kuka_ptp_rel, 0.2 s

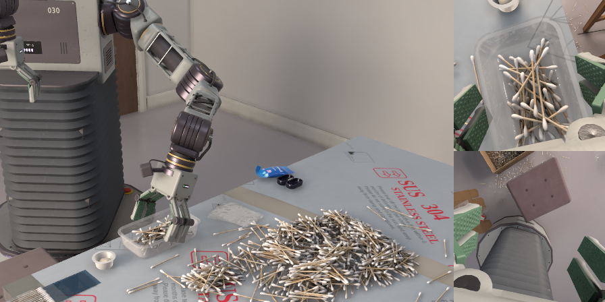R joints 99 19 -84 95 -81 98 -103, 506 37 246, 0 0 -100, 0 -100 0, 112. L joints 51 43 -36 60 71 -77 -45, 745 420 30, 31 -31 -90, -71 -70 0, 110. Torso joints 112. Camera 1846 595 699, -92 -2 -40, -3 100 1

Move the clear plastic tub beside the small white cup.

L: GRIP(111.9)
